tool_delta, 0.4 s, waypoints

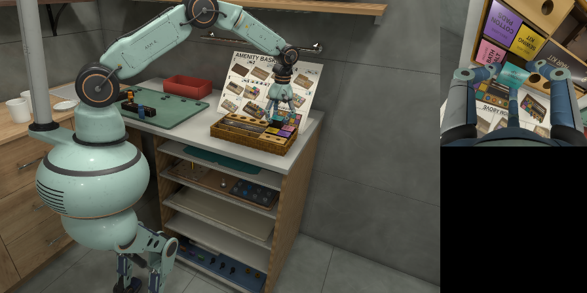R 240 479 1076, 0 100 0, -87 0 49, 48, tips 0 -31 146, 28 15 146, -28 15 146. Base. Camera 1390, 1 50 87, 100 -2 0

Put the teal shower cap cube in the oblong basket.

R500499508499499500485t500502499i493497498m507499499
